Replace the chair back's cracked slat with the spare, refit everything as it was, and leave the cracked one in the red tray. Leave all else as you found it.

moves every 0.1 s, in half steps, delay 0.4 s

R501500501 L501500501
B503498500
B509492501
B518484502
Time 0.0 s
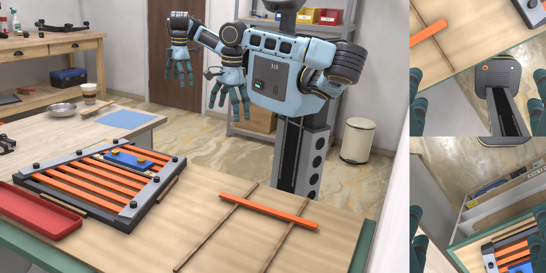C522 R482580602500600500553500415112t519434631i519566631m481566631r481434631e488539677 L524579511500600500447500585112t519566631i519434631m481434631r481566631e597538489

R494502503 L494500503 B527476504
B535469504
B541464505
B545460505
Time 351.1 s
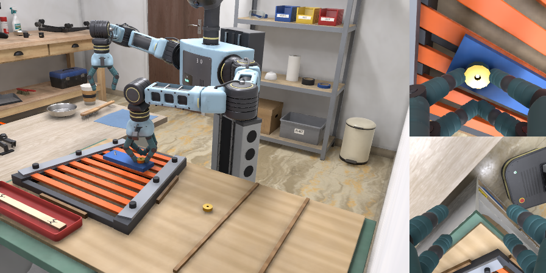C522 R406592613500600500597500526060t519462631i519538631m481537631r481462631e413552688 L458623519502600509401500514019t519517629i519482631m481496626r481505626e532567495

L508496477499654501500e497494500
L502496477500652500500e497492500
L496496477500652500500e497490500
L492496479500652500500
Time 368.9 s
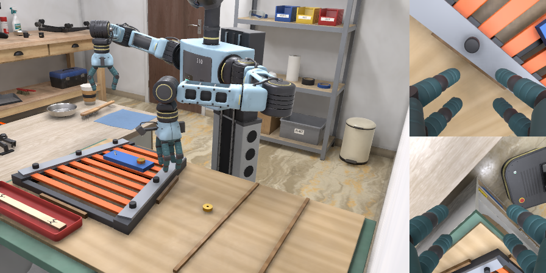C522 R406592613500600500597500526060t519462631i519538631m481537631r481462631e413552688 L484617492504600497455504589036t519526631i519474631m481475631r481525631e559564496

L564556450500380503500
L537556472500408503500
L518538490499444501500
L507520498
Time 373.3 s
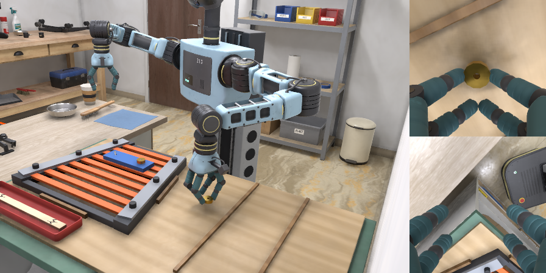C522 R406592613500600500597500526060t519462631i519538631m481537631r481462631e413552688 L508627471500600500421500439021t519518630i519480630m481495626r481507626e577565503

L370496589500426500500i500524489m500510495r500490495e386502467
L370498589500426503500t500486495i500524490m500509496r500491496
L370500589500426503500
L367498589500426503500i500523491m500508496r500492496
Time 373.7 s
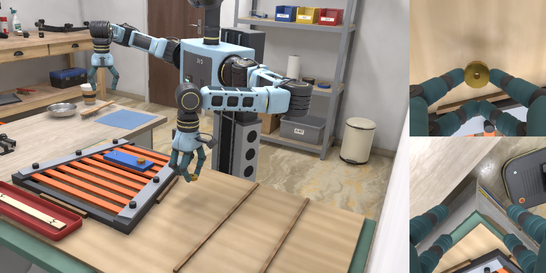C522 R406592613500600500597500526060t519462631i519538631m481537631r481462631e413552688 L493616480500600500448500415021t519517630i519480631m481495626r481506626e567565499

L367500589501426501500i500522491m500507496r500492496
L367500589501426501500t500487496r500493497
L370500589499426501500i500521492m500506497
L370500589499426501500t500488496r500494497
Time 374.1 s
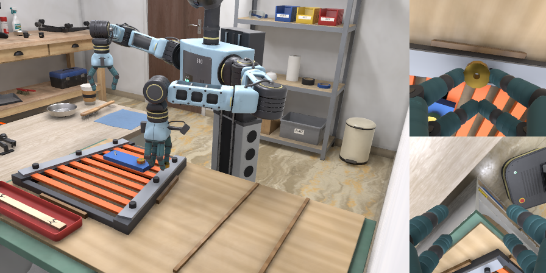C522 R406592613500600500597500526060t519462631i519538631m481537631r481462631e413552688 L471616495501600500487500401021t519518630i519480631m481495627r481507627e548566494

L375500586499428501500i500520492m500505497
L393502573500440503500t500489496i500518493m500504498r500496498
L418502555500454503500t500490497i500517494m500503499r500497499e418492546
L453502533500472503500i500516494m500502499r500498499e453494530
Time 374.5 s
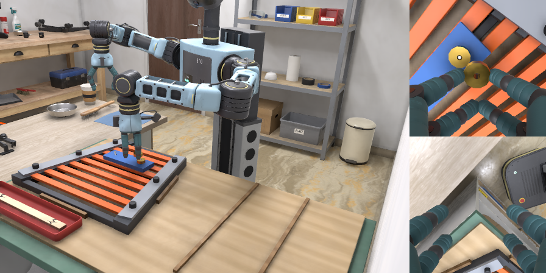C522 R406592613500600500597500526060t519462631i519538631m481537631r481462631e413552688 L449616509501600500529500404021t519518631i519480631m481495626r481507627e524567496

L478500515t500491497
L494500503500494503500i500515495m500502499r500498499
L500500500m500501499r500499499
hold
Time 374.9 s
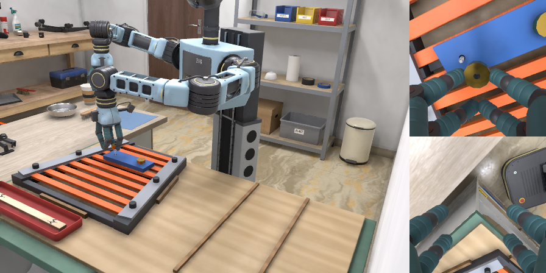C522 R406592613500600500597500526060t519462631i519538631m481537631r481462631e413552688 L431616522501600500560499420022t519518631i519480631m481495627r481507627e505566505

hold
L516504504500488500500i500516494m500502499r500497499
L527508509500478500500t500490497i500517494m500503499r500496499
L527510509500478500500i500518494m500504499
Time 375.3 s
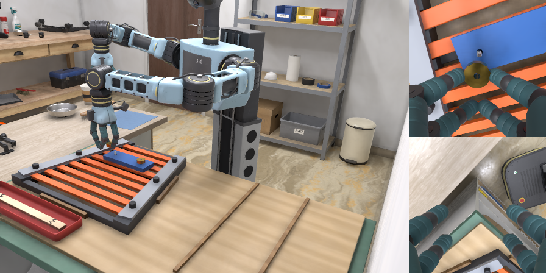C522 R406592613500600500597500526060t519462631i519538631m481537631r481462631e413552688 L428616523500600500566500425022t519518631i519480631m481494627r481508627e502566506

L517510505
L507512501i500517494
L503516500t500490497i500515494m500502499r500498499
L503516500t500492498i500514496m500500499r500500499
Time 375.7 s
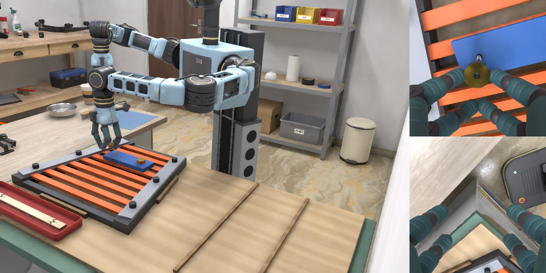C522 R406592613500600500597500526060t519462631i519538631m481537631r481462631e413552688 L430617524500600500571500429022t519518631i519480631m481494627r481507627e504566506

L504514501i500512496m500499500r500501500
L504512501t500493498m500498500r500501500
L503512500i500511496m500499501r500501501
L501512501m500499501r500501501
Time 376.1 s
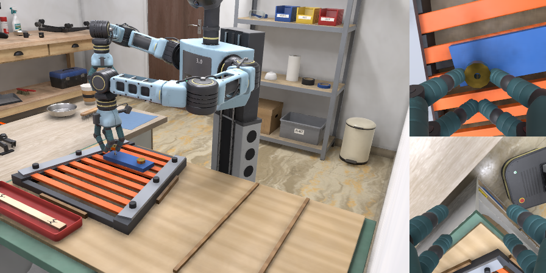C522 R406592613500600500597500526060t519462631i519538631m481537631r481462631e413552688 L431620525500600500573500432022t519518631i519480631m481494627r481508627e505567505

L501510501i500512496
hold
hold
L503500500i500511497
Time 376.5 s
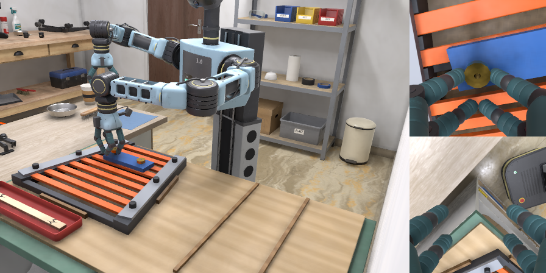C522 R406592613500600500597500526060t519462631i519538631m481537631r481462631e413552688 L431622525500600500573500432022t519519631i519480631m481492628r481509628e505569505

Lt500494498i500510497m500499500r500501500
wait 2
L501498501500508500500t500483494i500525489m500514493r500486493
L500496503500518500500t500470484i500543471m500532477r500468477
L499496507500536500500t500459471i500553449m500541458r500459458
L497496509499558501500r500461460
L496496516499590501500t500460471i500553448m500538459r500460459
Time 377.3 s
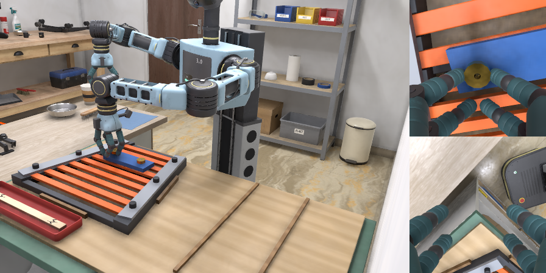C522 R406592613500600500597500526060t519462631i519538631m481537631r481462631e413552688 L431623525500600500573500432022t519519631i519480631m481491628r481510628e505569505

L495496520500620500500t500460472i500553447
L498496523500640500500
L504496525500648500500
L509496525500652500500
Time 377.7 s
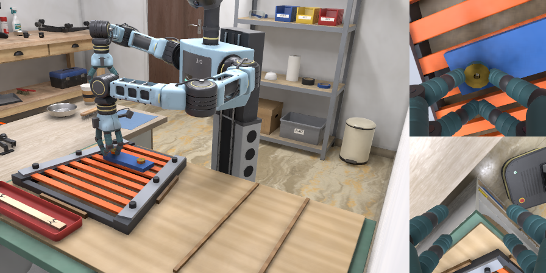C522 R406592613500600500597500526060t519462631i519538631m481537631r481462631e413552688 L430623525500600500560500420019t519517630i519481631m481497626r481506626e504569505

L513496524500652500500
L518496519500652500500
L522496515500652500500
L524496512500652500500
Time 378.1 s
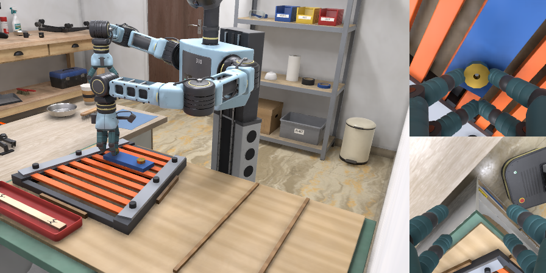C522 R406592613500600500597500526060t519462631i519538631m481537631r481462631e413552688 L429623528500600500493500400019t519517630i519481631m481497626r481505626e503569506

L527496506499654499500
L527496501499654499500
L527496495500652500500
L527496489500652500500
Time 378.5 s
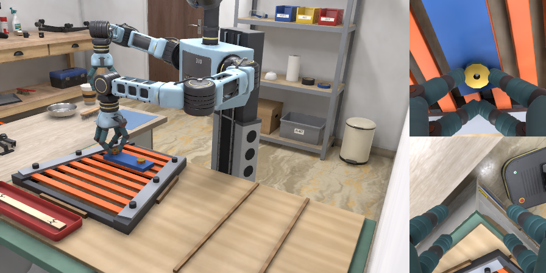C522 R406592613500600500597500526060t519462631i519538631m481537631r481462631e413552688 L431623532500600500419500441019t519517630i519481631m481497626r481505626e504569506

L524496484500652500500
L519496480500652500500
L516496477500652500500e518488490
L511496474501652501500
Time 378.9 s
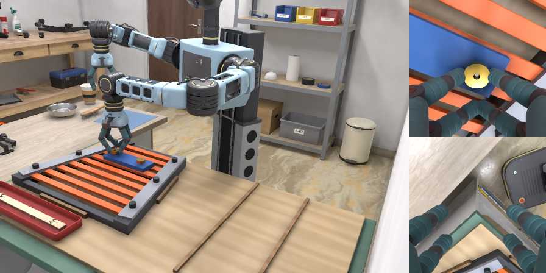C522 R406592613500600500597500526060t519462631i519538631m481537631r481462631e413552688 L435623533500600500403500524019t519517630i519481631m481497626r481505626e506568504

L503496473501652501500
L498496473500652500500
L494496475499652501500
L488496478499654501500
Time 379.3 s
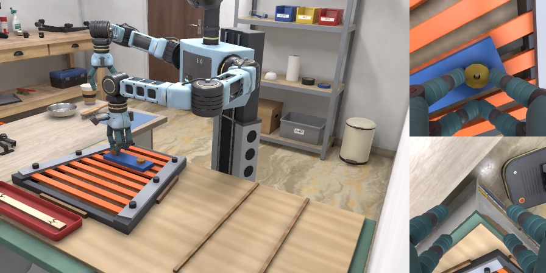C522 R406592613500600500597500526060t519462631i519538631m481537631r481462631e413552688 L438623531501600500455500589019t519517630i519481630m481497626r481505626e509568502

L484496479501654501500
L481496485501652501500
L478496491501644501500
L483496495500604500500
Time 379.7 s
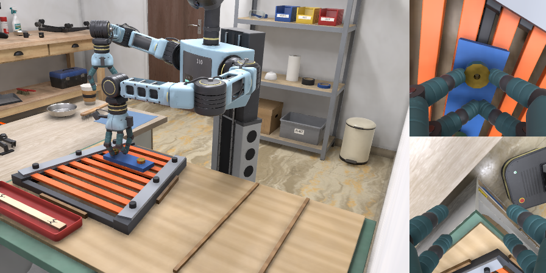C522 R406592613500600500597500526060t519462631i519538631m481537631r481462631e413552688 L439623527501600500539500592019t519517630i519481630m481497626r481505626e510567502

L490496499500558500500
hold
hold
hold
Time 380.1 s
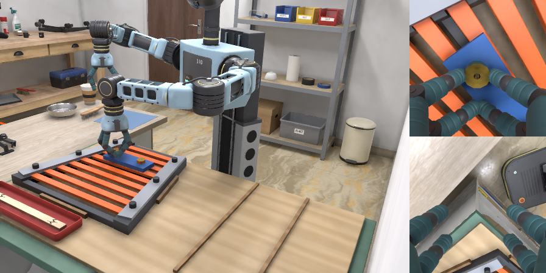C522 R406592613500600500597500526060t519462631i519538631m481537631r481462631e413552688 L436623524500600500595500531019t519517630i519481630m481497626r481505626e509567502

hold
L501496501500494500500t500477489i500535480m500524483r500476483
L501496501500484500500t499500500i500501500m500499500r500499500
L506494503499464501500t500502500i500498500m500498500r500502500
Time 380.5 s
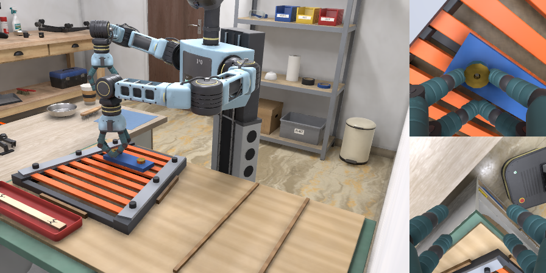C522 R406592613500600500597500526060t519462631i519538631m481537631r481462631e413552688 L435623524501600500600499505019t519517630i519481630m481497626r481505626e508567503

L510494504499442501500t500504500i500496500m500496500r500504500
L516494507499410501500t501505500i500493500m500489502r500510502
L519494509499380499500t500506500i500493500m500486503r500513503e506494497
L517496514499362499500t500505500i500497500m500486503r500513503
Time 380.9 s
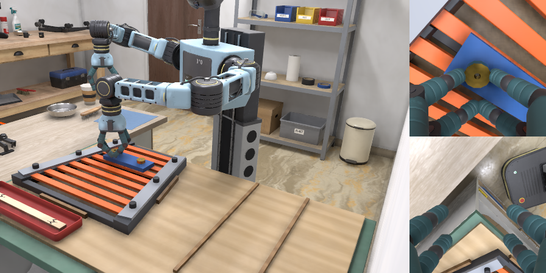C522 R406592613500600500597500526060t519462631i519538631m481537631r481462631e413552688 L435623524501600500600499510023t518519631i519480631m481495627r481507627e508567503

L517496516499352499500t500501500m500490502r500509502
L513498521499350499500i500501500m500493502r500506502
L509498522500348497500
L504500523500348497500i500501500
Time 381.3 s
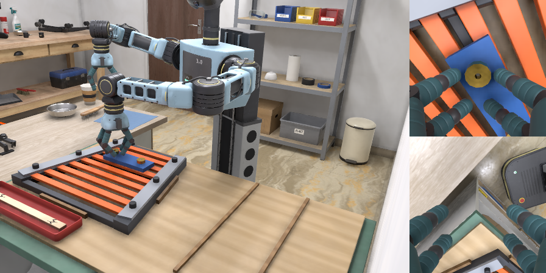C522 R406592613500600500597500526060t519462631i519538631m481537631r481462631e413552688 L437622525501600499581500558035t519525631i519474631m481484629r481517629e509567502

L501500523500348497500
L495498520501348499500m500499500r500501500
L491498519501348499500
L488498516501348499500e489496506
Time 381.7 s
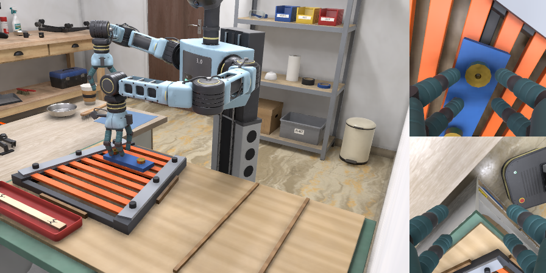C522 R406592613500600500597500526060t519462631i519538631m481537631r481462631e413552688 L438622528503600500510500600035t519525631i519474631m481476631r481524631e509567502

L485498513501348499500e487500507
L482498508501348499500e487500507
L480498503503348500500e493502504
L480500498501350501500e494498503
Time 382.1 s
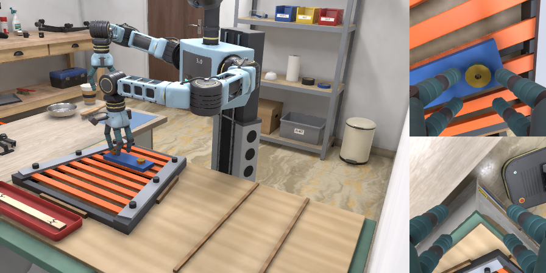C522 R406592613500600500597500526060t519462631i519538631m481537631r481462631e413552688 L437622531503600503431500572035t519525631i519475631m481475631r481525631e508568503

L483500495503350503500e496498502
L484498491503348503500e500502500
L485498486503348503500
L490498482503348503500
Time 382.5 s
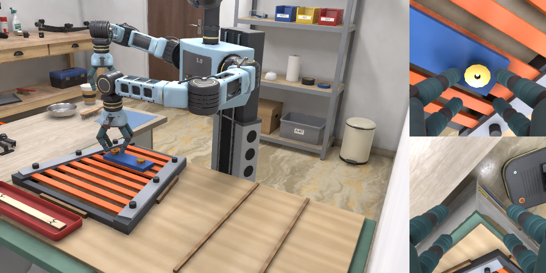C522 R406592613500600500597500526060t519462631i519538631m481537631r481462631e413551688 L434622533500600505400500494035t519525631i519475631m481475631r481525631e506567504

L494498480502348504500
L498500479500348503500
L502502480500350503500
L506502481500350503500
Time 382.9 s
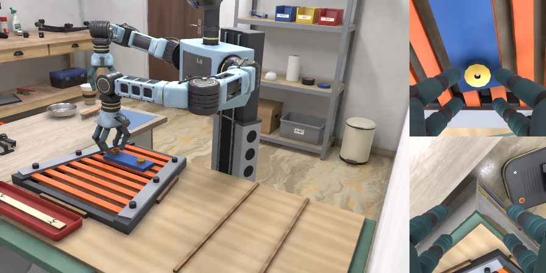C522 R406592613500600500597500526060t519462631i519538631m481537631r481462631e413552688 L431622531494600504439500421035t519525631i519475631m481475631r481525631e506567504

L511502483500356503500
L509502487499396501500
L507500493499442501500
hold
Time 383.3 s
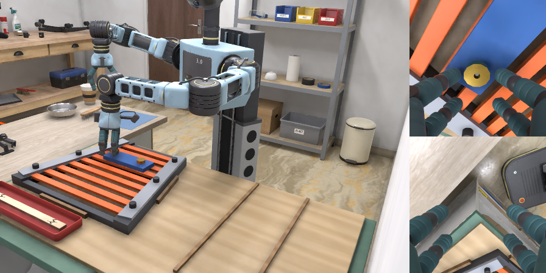C522 R406592613500600500597500526060t519462631i519538631m481537631r481462631e413552688 L430622527492600498521500402035t519525631i519475631m481475631r481525631e507568504

hold
hold
hold
L501500501500502500500t500489500i500511500m500512500r500488500
